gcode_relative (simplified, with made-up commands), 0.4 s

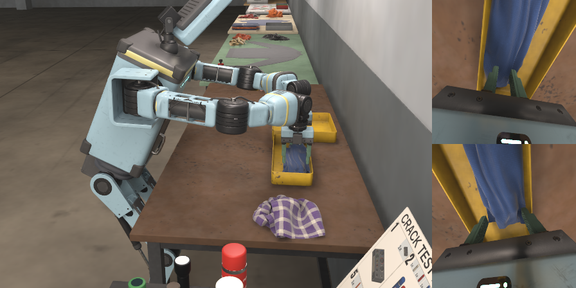R 584 -136 50, 0 0 -100, 100 0 0, 73. L 590 29 58, 0 0 -100, -100 0 0, 25. Base. Camera 493 -1640 701, -12 92 -37, 99 12 -1

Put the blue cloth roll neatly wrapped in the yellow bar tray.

T1 G91 G1 X-10.7 Y8.4 Z1.6 A0.0 B-0.2 C0.0 S27.1
T2 G91 G1 X-9.0 Y7.4 Z4.9
